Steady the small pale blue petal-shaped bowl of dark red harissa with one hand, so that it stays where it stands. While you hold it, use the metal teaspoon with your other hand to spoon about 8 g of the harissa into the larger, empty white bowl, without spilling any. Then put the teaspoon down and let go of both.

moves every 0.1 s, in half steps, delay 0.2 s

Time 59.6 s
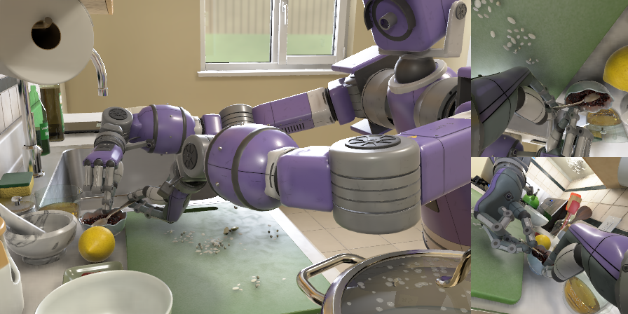C516 R438579448502587450503450413000t515538624i517552626m506544568r490541561e502555516 L452576448413510548472410467000t516461624i523449626m507447625r490457555e537538366

hold
hold
hold
Lt503484494
hold
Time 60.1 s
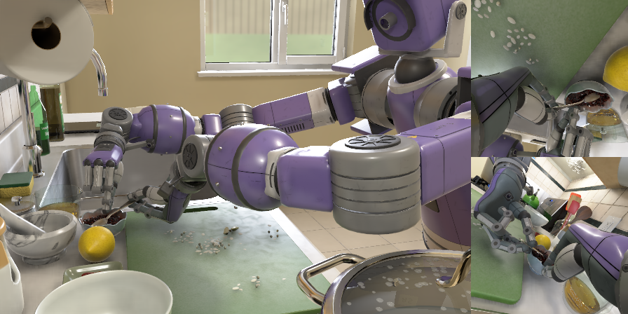C516 R438579448502587450503450413000t515538624i517552626m506544568r490541561e502555516 L452576448413510548472410467000t516461624i523449626m507447625r490457555e537538366

hold
hold
hold
hold
hold
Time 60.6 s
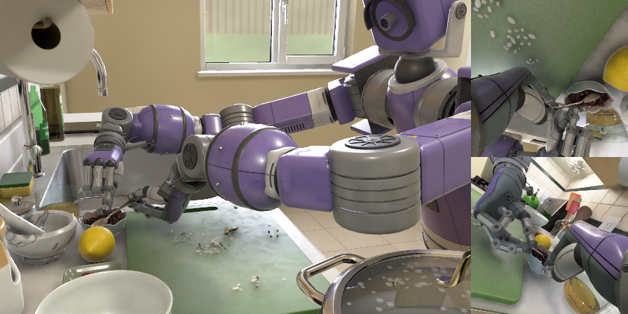C516 R438579448502587450503450413000t515538624i517552626m506544568r490541561e502555516 L452576448413510548472410467000t515461624i523449626m507447625r490457555e537538366

hold
hold
hold
hold
hold
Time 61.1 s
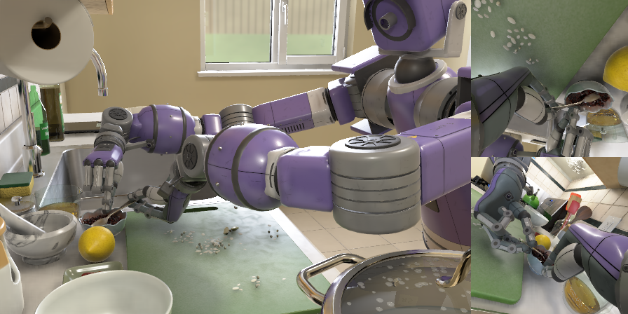C516 R438579448502587450503450413000t515538624i517552626m506544568r490541561e502555516 L452576448413510548472410467000t515461624i523449626m507447625r490457555e537538366

hold
hold
hold
hold
hold
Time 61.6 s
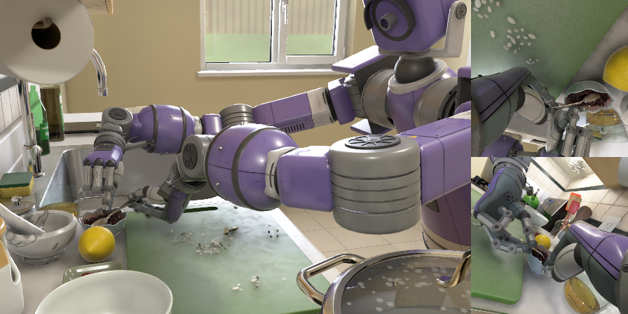C516 R438579448502587450503450413000t515538624i517552626m506544568r490541561e502555516 L452576448413510548472410467000t515461624i523449626m507447625r490457555e537538366

hold
hold
hold
hold
hold
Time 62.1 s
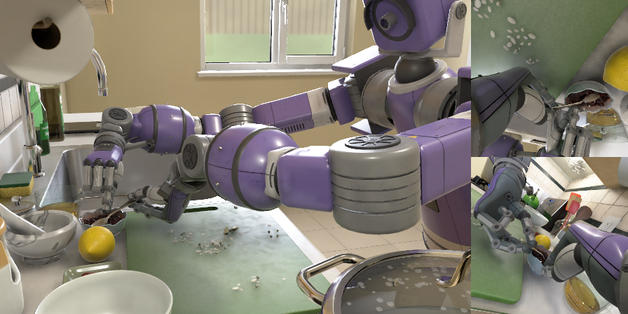C516 R438579448502587450503450413000t515538624i517552626m506544568r490541561e502555516 L452576448413510548472410467000t515461624i523449626m507447625r490457555e537538366

hold
hold
hold
hold
Li498508497
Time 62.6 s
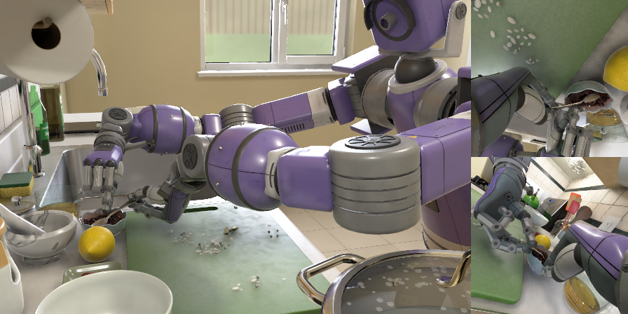C516 R438579448502587450503450413000t515538624i517552626m506544568r490541561e502555516 L452576448413510548472410467000t515461624i523449626m507447625r490457555e537538366

hold
hold
hold
hold
hold
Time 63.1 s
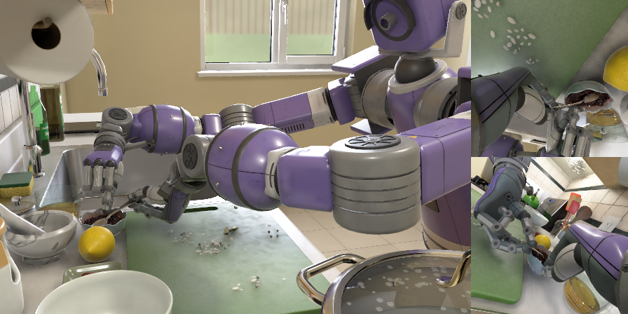C516 R438579448502587450503450413000t515538624i517552626m506544568r490541561e502555516 L452576448413510548472410467000t515460624i524448626m507447625r490457555e537538366

hold
hold
hold
hold
hold
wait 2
